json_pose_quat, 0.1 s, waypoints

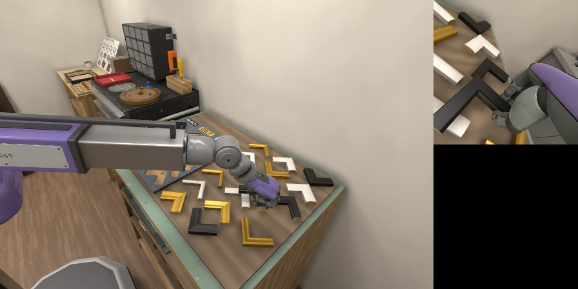R 706 -454 78, 1 -1 -100, 77 -64 2, 16, tips 17 29 124, 20 62 122, 4 60 123, -9 32 78, -18 32 70. Base. Camera 327 -711 590, 51 65 -57, 79 -61 1
{"arm": {"position": [0.706, -0.454, 0.078], "rotation": [0.009, 0.906, 0.423, 0.003], "gripper": 0.016, "thumb": [0.017, 0.029, 0.124], "index": [0.020, 0.062, 0.122], "middle": [0.004, 0.060, 0.123], "ring": [-0.009, 0.032, 0.078], "little": [-0.018, 0.032, 0.070]}, "base": [0.000, 0.000, 0.000]}

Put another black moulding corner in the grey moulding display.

{"arm": {"position": [0.702, -0.332, 0.080], "rotation": [0.007, 0.906, 0.422, 0.003], "gripper": 0.003, "thumb": [0.017, 0.050, 0.116], "index": [0.020, 0.052, 0.120], "middle": [0.005, 0.049, 0.118], "ring": [-0.009, 0.031, 0.077], "little": [-0.017, 0.032, 0.071]}, "base": [0.000, 0.001, 0.000]}
